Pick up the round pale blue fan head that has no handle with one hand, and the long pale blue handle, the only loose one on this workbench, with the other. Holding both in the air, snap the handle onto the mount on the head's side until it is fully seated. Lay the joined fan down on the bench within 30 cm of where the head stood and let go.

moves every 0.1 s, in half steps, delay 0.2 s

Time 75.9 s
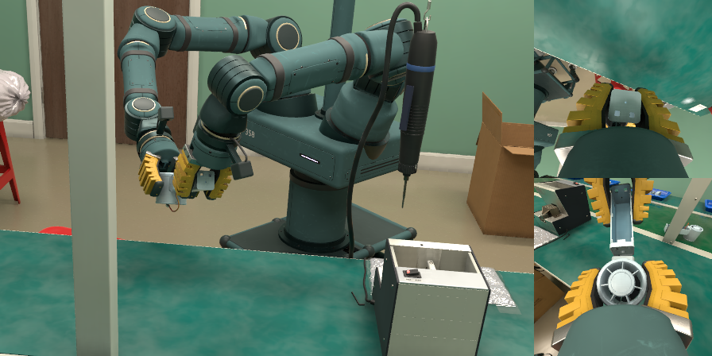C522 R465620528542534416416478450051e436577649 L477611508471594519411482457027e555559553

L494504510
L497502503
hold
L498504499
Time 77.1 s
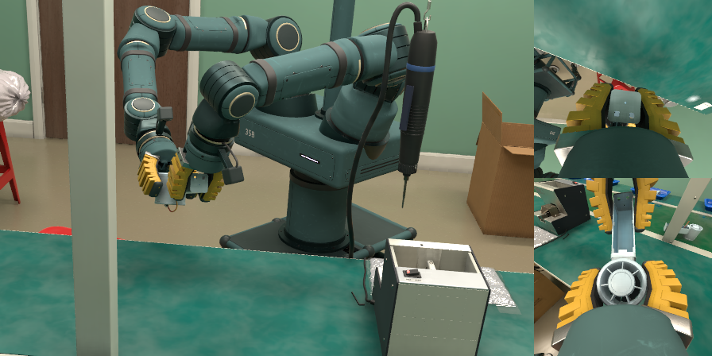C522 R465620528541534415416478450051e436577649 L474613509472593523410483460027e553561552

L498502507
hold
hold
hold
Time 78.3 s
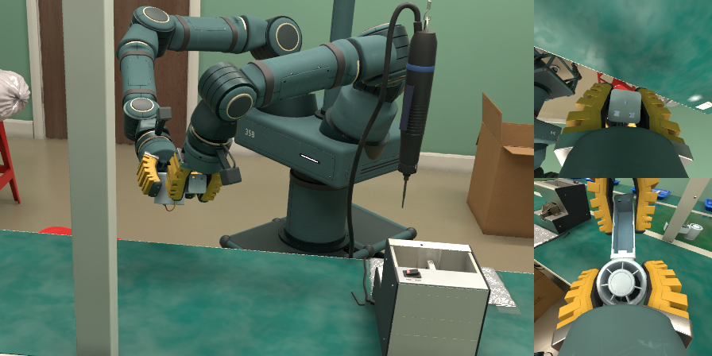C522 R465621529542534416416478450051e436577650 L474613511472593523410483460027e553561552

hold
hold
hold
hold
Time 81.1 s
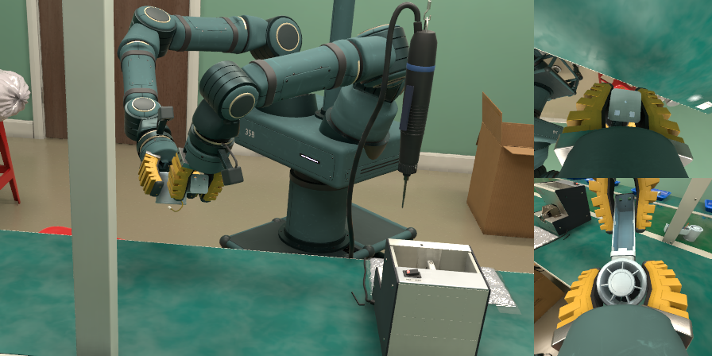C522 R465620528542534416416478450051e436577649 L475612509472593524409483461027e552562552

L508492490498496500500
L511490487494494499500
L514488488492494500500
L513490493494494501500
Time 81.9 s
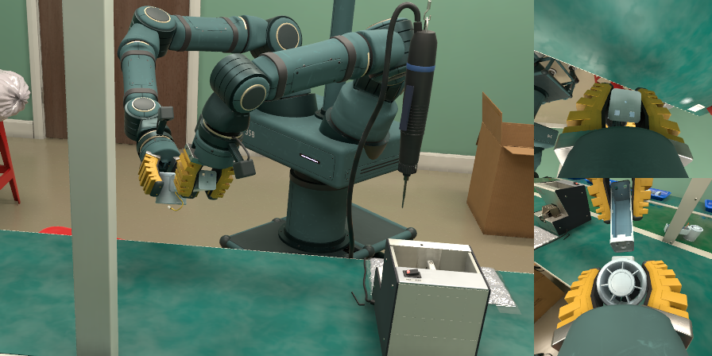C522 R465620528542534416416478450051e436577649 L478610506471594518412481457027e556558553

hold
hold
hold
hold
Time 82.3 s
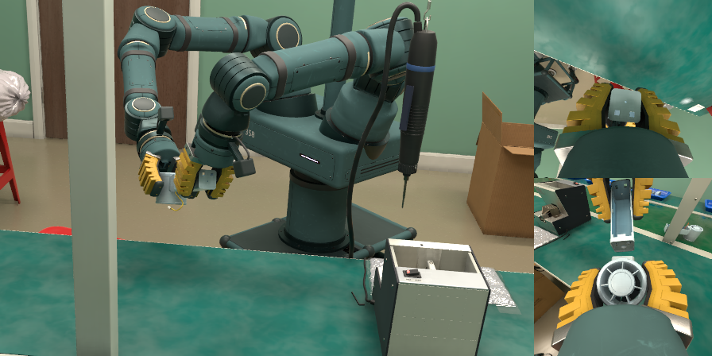C522 R465620528542534416416478450051e436577649 L478609506471594518412481457027e556558553

hold
hold
hold
hold
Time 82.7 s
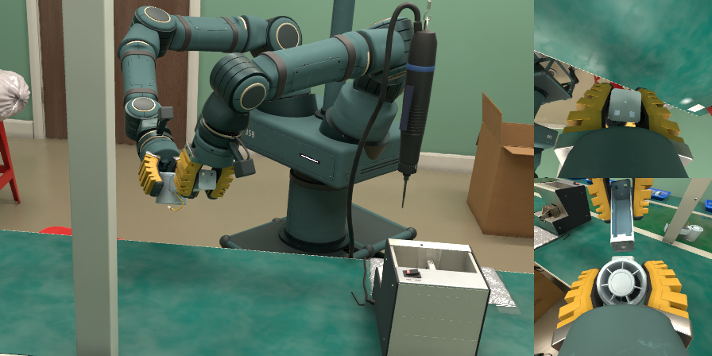C522 R465620528542534416416478450051e436577649 L478610506471594518412481457027e556558553

hold
hold
hold
L498502507
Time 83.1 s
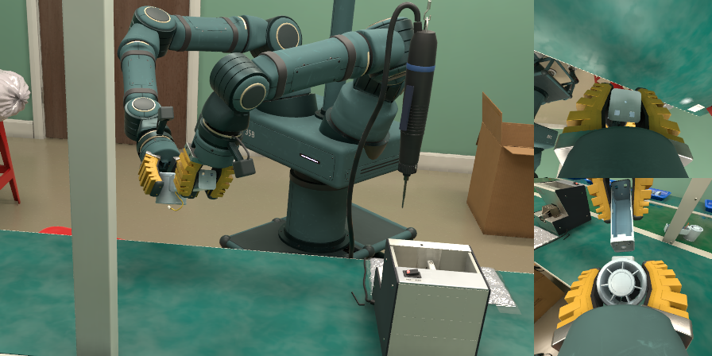C522 R465620528542534416416478450051e436577649 L478610506471594518412481457027e556558553

L493506512500502498500
L492506516
L490508517500502498500
L493506512
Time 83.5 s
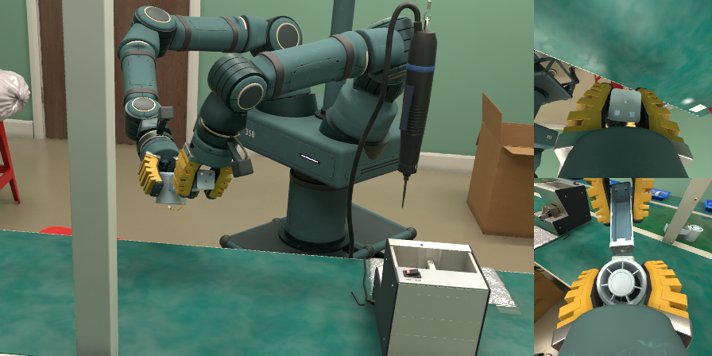C522 R465620528542534416416478450051e436577649 L477610508472594518411481458027e556558553

L496504509
L497502503
L496502501
L496504499
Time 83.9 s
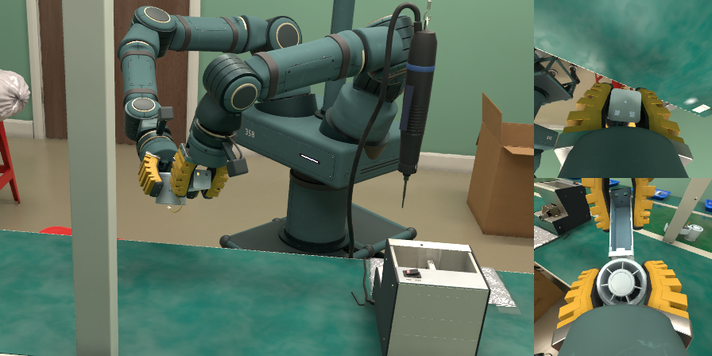C522 R465620528542534416416478450051e436577649 L476611510473595517411482459027e556557553

L496506499
L496504499
L496504499502502500500
L496506499504504499500
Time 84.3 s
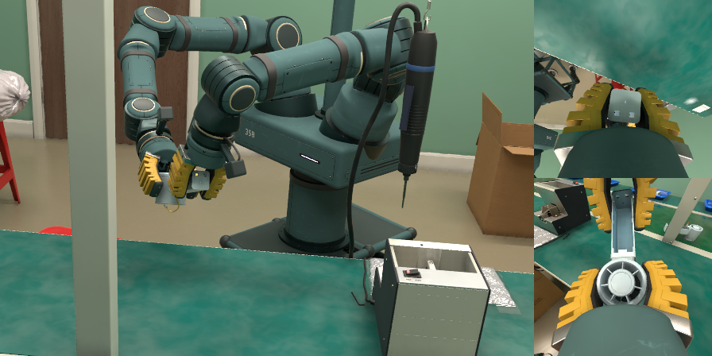C522 R465620528541534415416478450051e436577649 L475612510473594518411482459027e555558553

L494506499504504499500
L494504501502504500500
L495504503502504500500
L497502505
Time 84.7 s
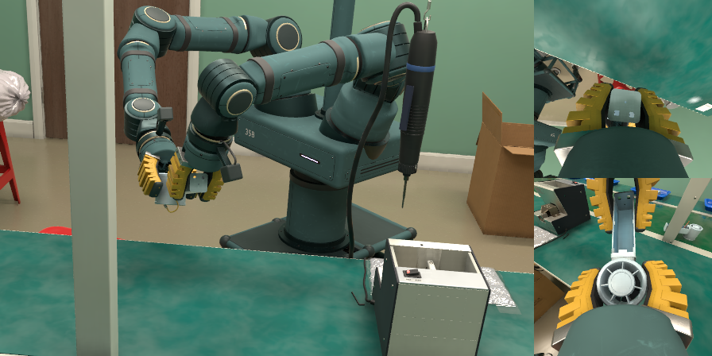C522 R465620528541534415416478450051e436577649 L474612509473594521410483461027e553560553

L498502507
hold
hold
hold
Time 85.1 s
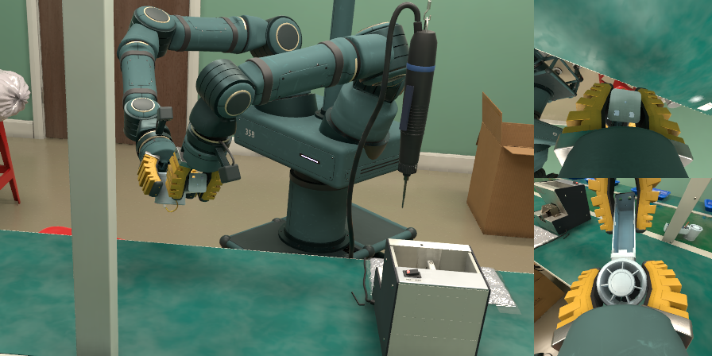C522 R465620529542534416416478450051e436577650 L474612510474594522409484462027e552561553

L496504507
L494504510
L493506514
L492508516
L492508516
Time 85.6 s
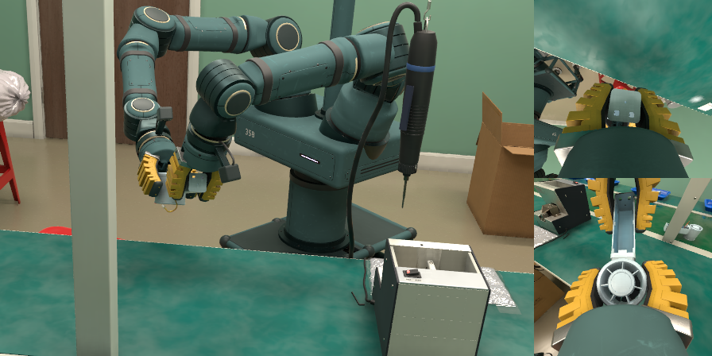C522 R465620529542534416416478450051e436577650 L474613510474594522409484462027e552561553

L490508517
hold
hold
hold
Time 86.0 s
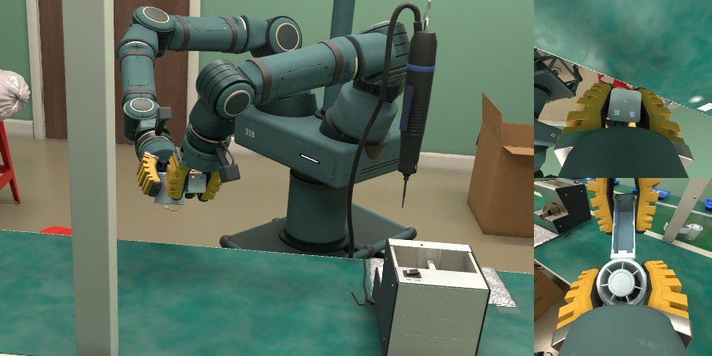C522 R464621529542534416416478450051e436578650 L474613511474594521409483461027e553560553

L493506514
hold
L495504512
L496502507
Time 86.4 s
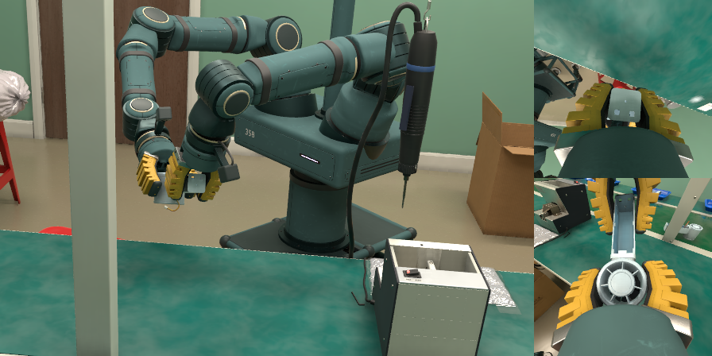C522 R464621529542534416416478450051e435578650 L474613511474594521409483461027e553560553

L499502504
L499500502
L500500500
L500500500
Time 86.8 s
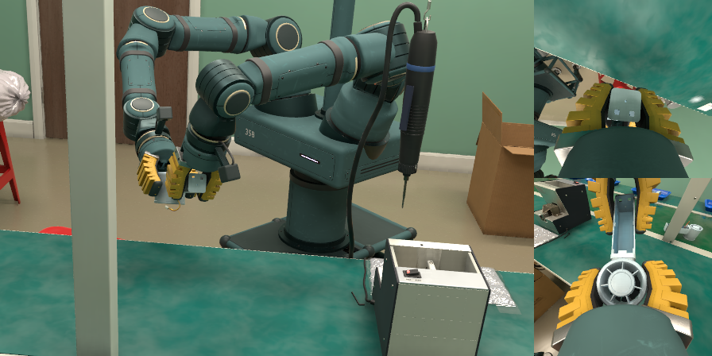C522 R465620529542534416416478450051e436577650 L474613511474594522409484461027e552560553

hold
L499500502
hold
hold
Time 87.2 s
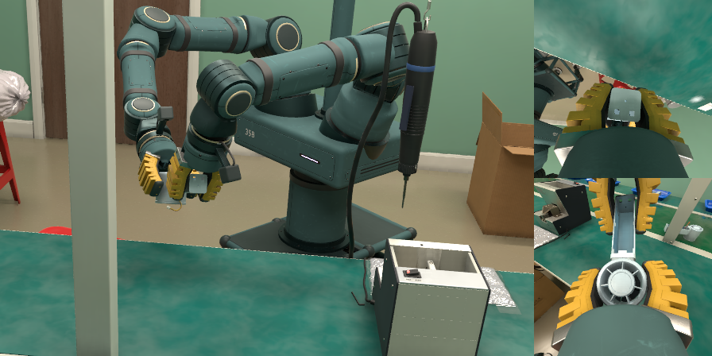C522 R465620529542534416416478450051e436577650 L474613510474594522409484462027e552561553

hold
hold
hold
hold
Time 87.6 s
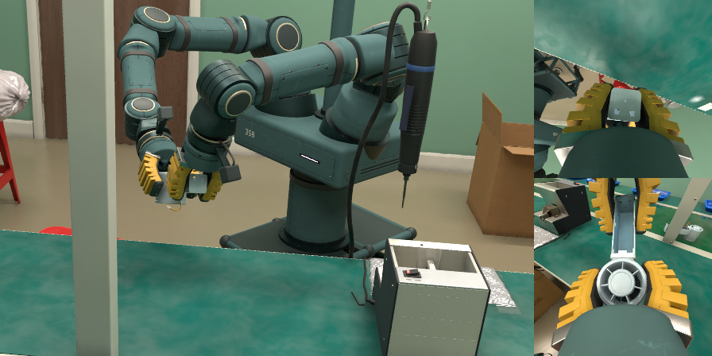C522 R465620528542533416416478450051e436577650 L474613510474594522409484462027e552561553

hold
hold
L499500502
hold
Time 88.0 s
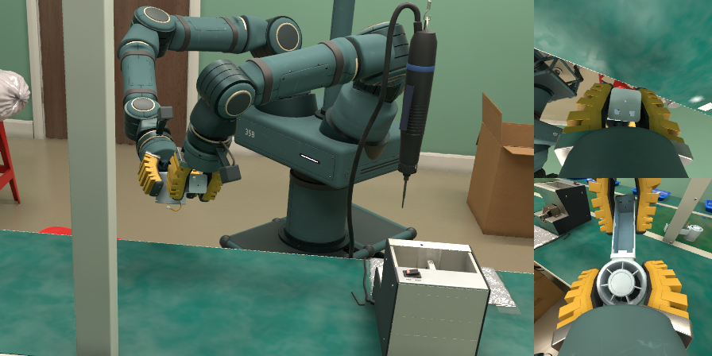C522 R465620528542533416416478450051e436577650 L474613510474594522409484462027e552561553

L500500500
L500500500
L501500498
hold
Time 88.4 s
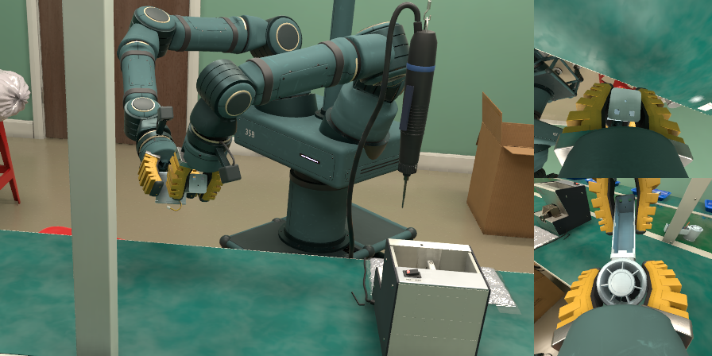C522 R465620528542533416416478450051e436577650 L474613510474594522409484462027e552561553

hold
hold
hold
hold
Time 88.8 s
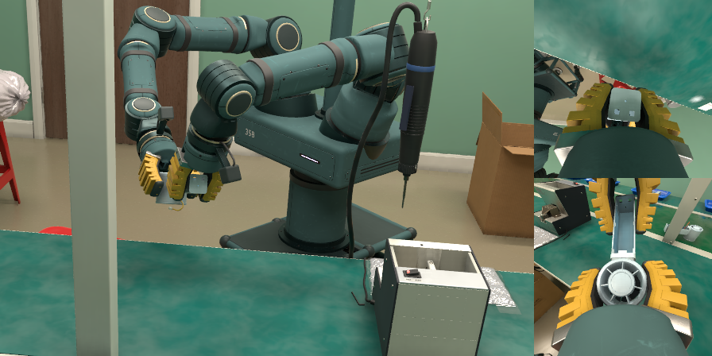C522 R465620528542534416416478450051e436577649 L474613510474594522409484462027e552561553

L501498498
hold
hold
hold
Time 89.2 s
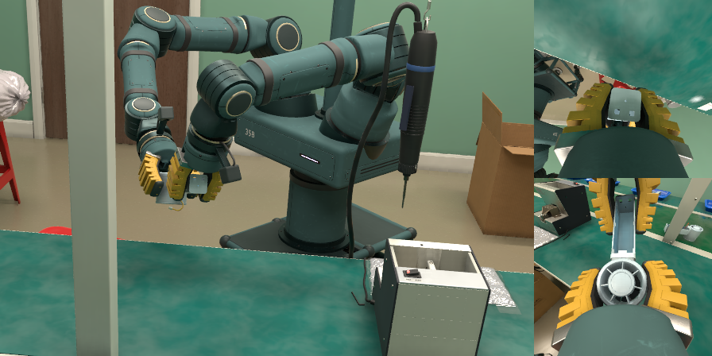C522 R465620528542534416416478450051e436577649 L475612509474594522409484462027e552561553

L500500500
hold
hold
L501498496
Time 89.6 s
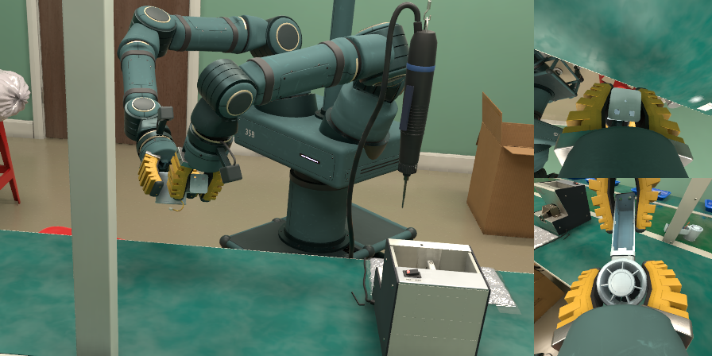C522 R465620528542534416416478450051e436577649 L475612509474594522409484462027e552561553

L504494493
L508484490
L510472489
L508458498
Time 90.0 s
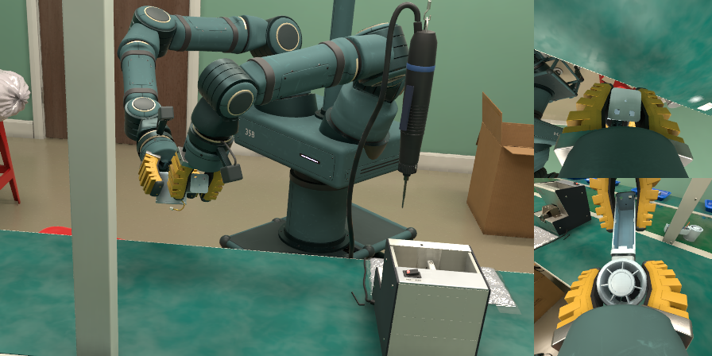C522 R465620528542534416416478450051e436577649 L475612508474594522409484462027e552561553

L504452509
L501458514
L499470513
L499484506
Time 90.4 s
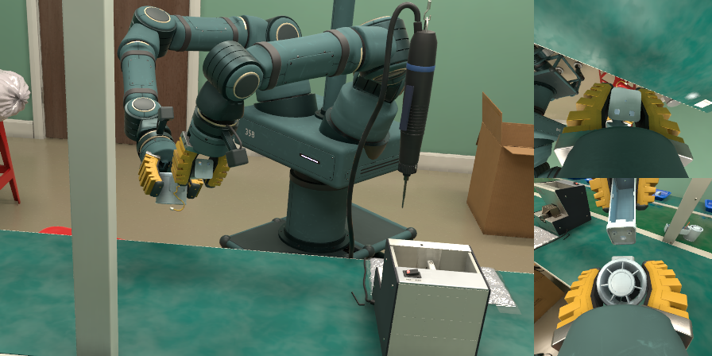C522 R465620528542534416416478450051e436577649 L477604508474594522409484462027e552558554

hold
L500500500
hold
hold
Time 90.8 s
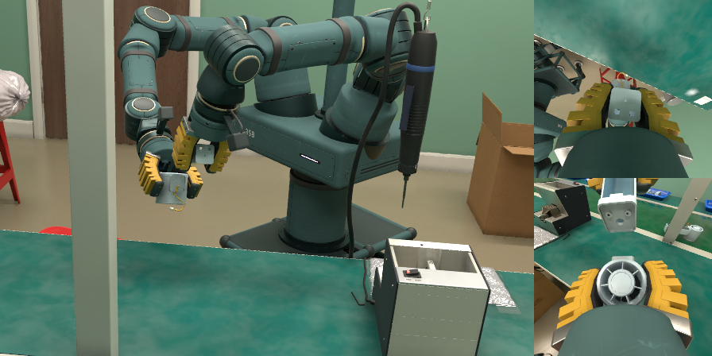C522 R465620528542534416416478450051e436577649 L477600510474594522409484462027e553555555

L500502500
L501518496498498500500
L502534491498496500500
L502546491496496501500
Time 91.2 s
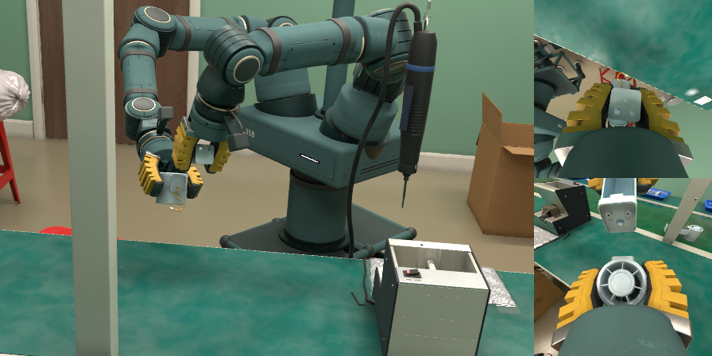C522 R465620528542534416416478450051e436577649 L477600510474594522409484462027e553555555

L501546494496496499500
L497534503496496499500
L494520510496496501500
L495510512
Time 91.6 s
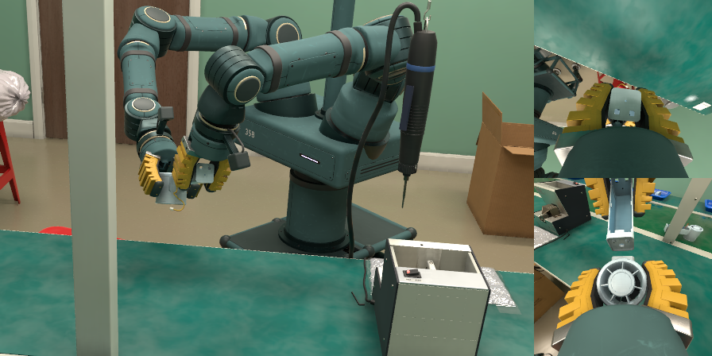C522 R465620528542534416416478450051e436577649 L477608508473594519410483460027e554558553

L496504509
L497502505
L496502501
L496504499
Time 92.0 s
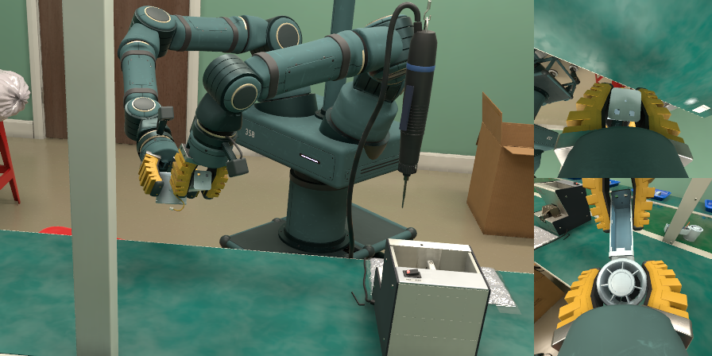C522 R465620528542534416416478450051e436577649 L476611510473595517411482459027e555557553

L496504499
L496504499
L496504499502502500500
L496506499504504499500
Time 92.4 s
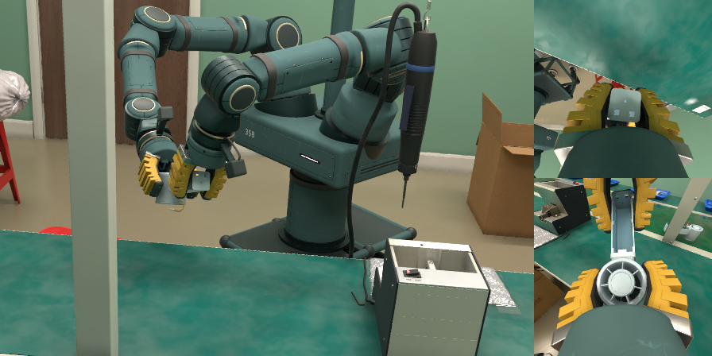C522 R465620528542534416416478450051e436577649 L475612510473595518411482459027e555558553

L494506499504504499500
L494504501504504499500
L495504503502504500500
L497502505
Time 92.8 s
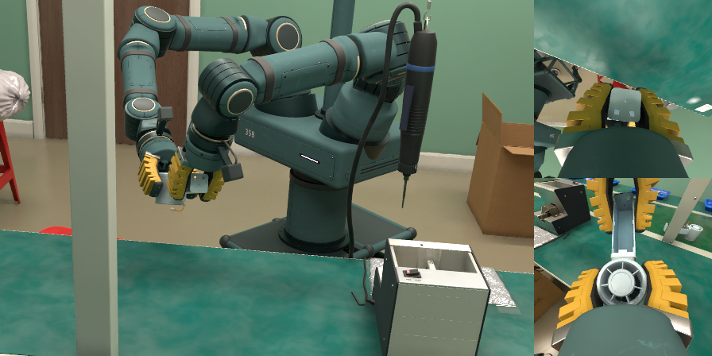C522 R465620528541534415416478450051e436577649 L475612509474594521410483461027e553560553

L498502507
L499502506500500500500
hold
hold
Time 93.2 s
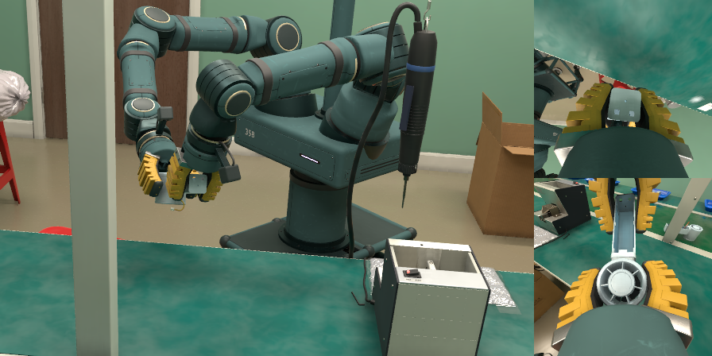C522 R465620529542534416416478450051e436577650 L474613510474594522409484462027e552561553

hold
hold
L496504507
L494504510
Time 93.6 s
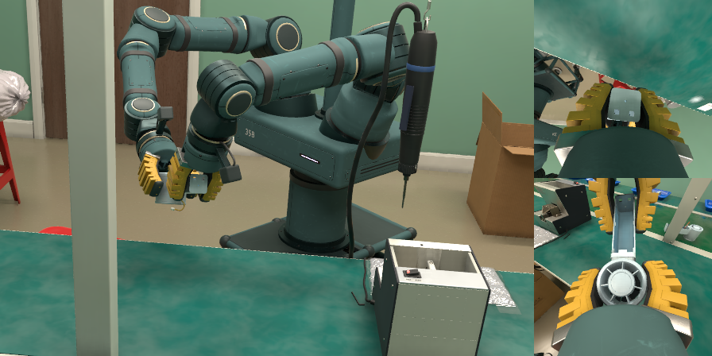C522 R465620529542534416416478450051e436577650 L474613510474594522409484461027e552561553

L493506514
L492506516
L490508517
L490508517
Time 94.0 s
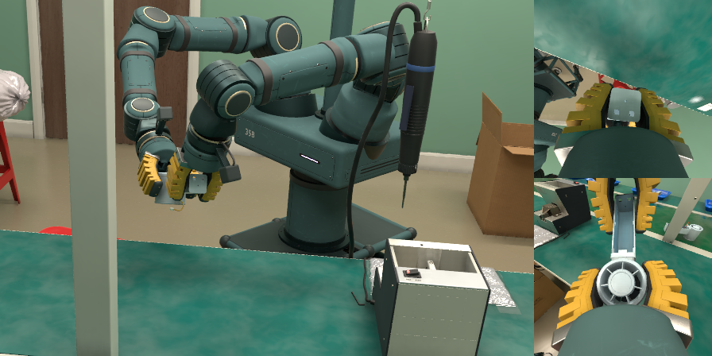C522 R465620529542534416416478450051e436577650 L474613510474594522409484461027e552560553

hold
hold
hold
hold
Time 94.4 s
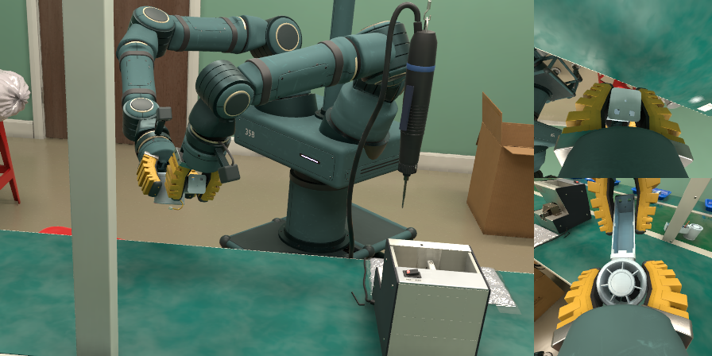C522 R464621529542534416416478450051e436578650 L474613511474594521409483461027e553560553

L495506512
L496504509
L497502505
L499500502
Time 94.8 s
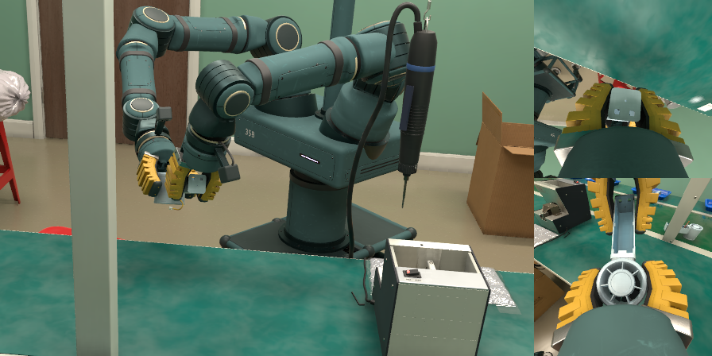C522 R465621529542534416416478450051e436578650 L474613511474594521409483461027e553560553

L500500500
L500500500
hold
L499500502
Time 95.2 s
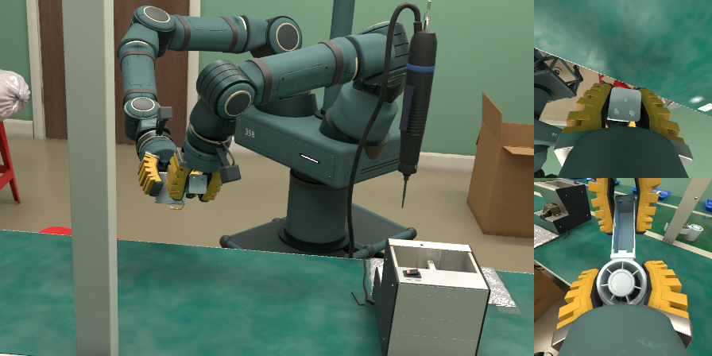C522 R465620529542534416416478450051e436577650 L474613510474594522409484461027e552560553

hold
hold
hold
L499500502
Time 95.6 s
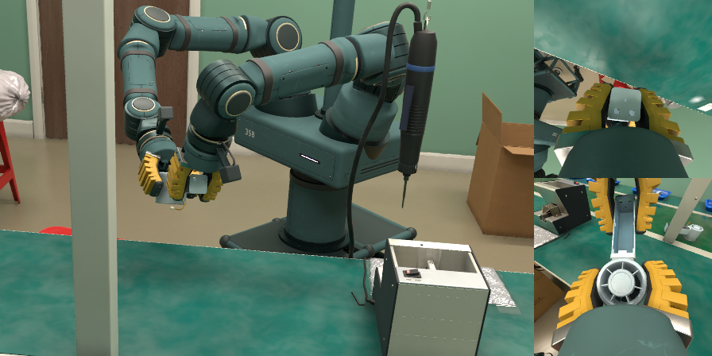C522 R465620528542534416416478450051e436577649 L474613510474594522409484462027e552561553

L498500500
L500500500
L502500500
L501500498
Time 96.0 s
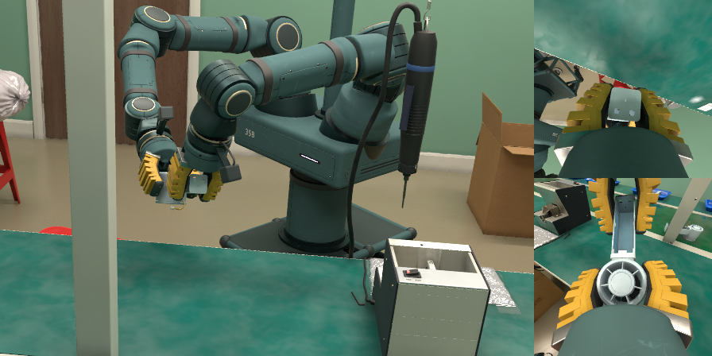C522 R465620528542534416416478450051e436577649 L474613510474594522409484462027e552561553

hold
hold
hold
hold
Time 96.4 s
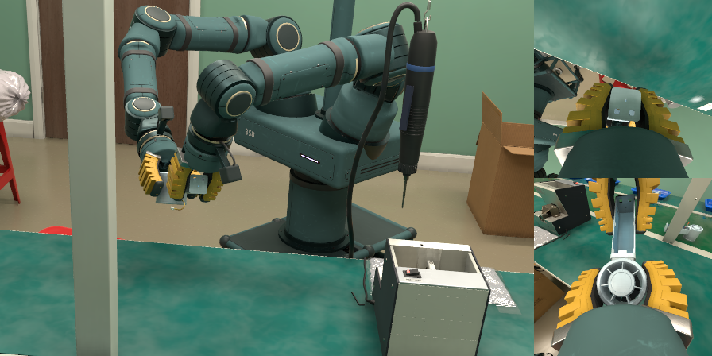C522 R465620528542534416416478450051e437577649 L474613509474594522409484462027e552561553

L500500500
L499500502
L499500502500500500510
L499502502500500500506
hold
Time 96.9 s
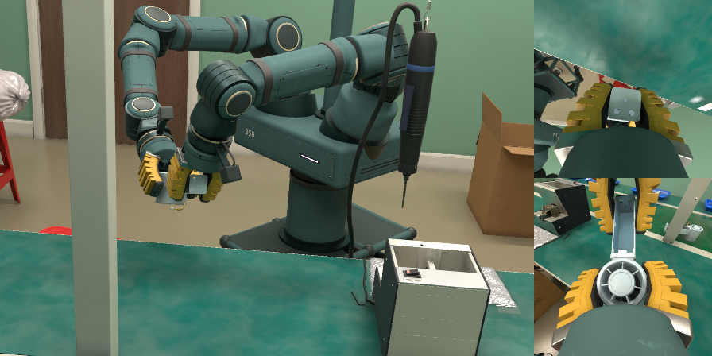C522 R465620528542534416416478450051e436577649 L474613510474594522409484462027e552561553

hold
hold
hold
hold
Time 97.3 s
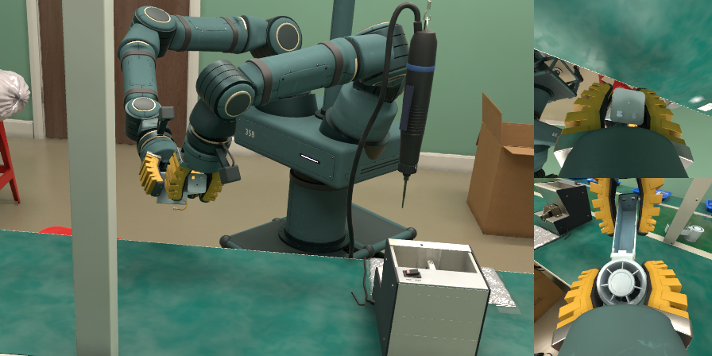C522 R466620528542534416417478449051e436577649 L474613510474594522409484462031e552561553

hold
hold
hold
hold
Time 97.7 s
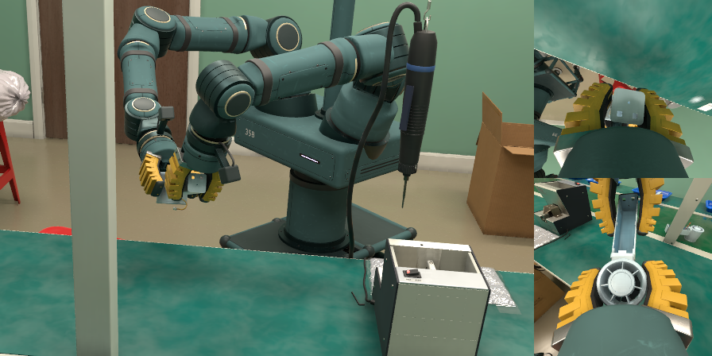C522 R466620528542534416417478449051e436577649 L474613510474594522409484462030e552561553

hold
hold
hold
hold
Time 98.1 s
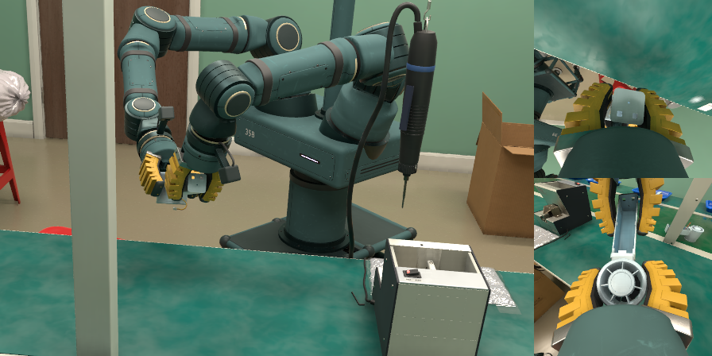C522 R466620528542533416417478449051e436577649 L474613510474594522409484462030e552561553

hold
L500498500500502500500
L500498500500506500500
L498498499498508500500
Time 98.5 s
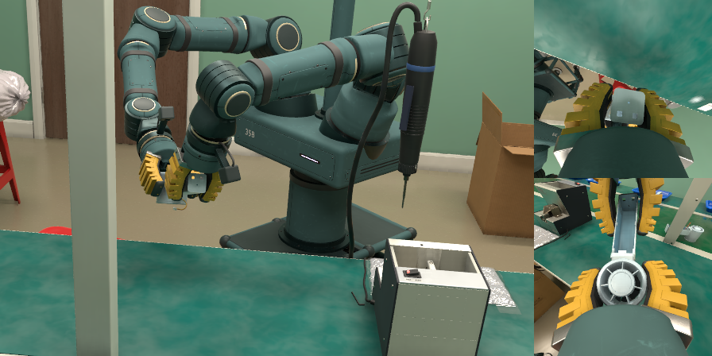C522 R466620528542533416417478449051e436577649 L474613510474594522409484462030e552561553

L498500499498508500500
L497498497498506500500
L498498499500506500500
hold
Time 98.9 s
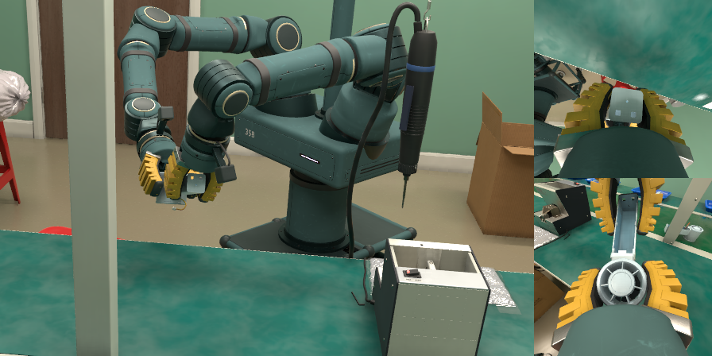C522 R465620528542534416416478450051e436577649 L474613509475594523407483467030e551561553

hold
L500500500
L500500500498500500490
L500500500500500500490
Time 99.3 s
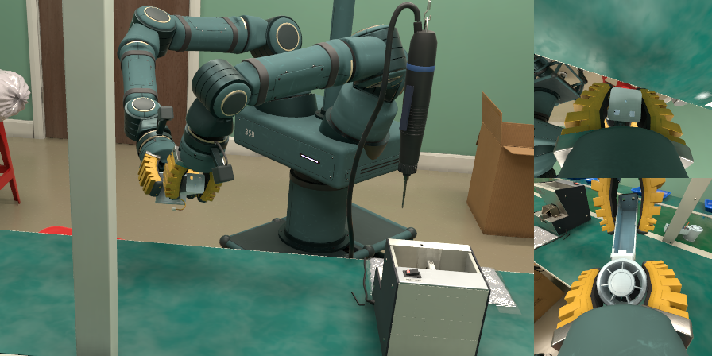C522 R465620528542534416416478450051e436577649 L473612509475594523407483469030e550562553

L500500500500500500490
hold
hold
L500500500500500500490
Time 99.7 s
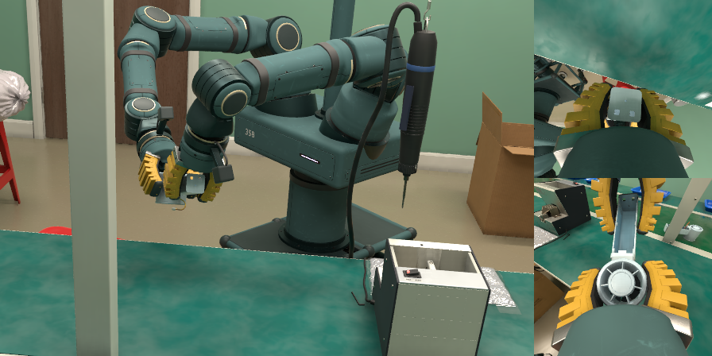C522 R465620528542534416416478450051e436577649 L473612509475594523407483469029e550562553

L500500500500500500490
L500500500500500500490
hold
L500502500500500500490
